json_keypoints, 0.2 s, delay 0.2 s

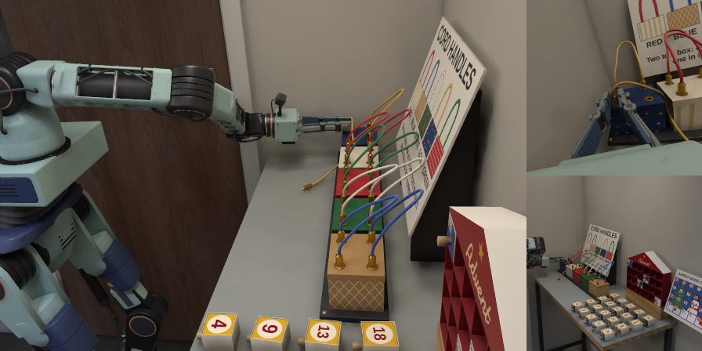R 661 384 108, 99 15 -8, 15 -99 -1, 16. Base. Camera 726 -816 584, -22 86 -45, 98 19 -11
{"arm": {"points": [542.8, 365.5, 117.4, 658.3, 401.8, 108.6, 663.8, 365.8, 108.2]}, "base": [0.0, 0.0, 0.000]}

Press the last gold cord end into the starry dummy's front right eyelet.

{"arm": {"points": [534.7, 363.9, 121.4, 649.8, 402.1, 111.5, 655.9, 362.1, 111.0]}, "base": [0.0, 0.2, 0.000]}
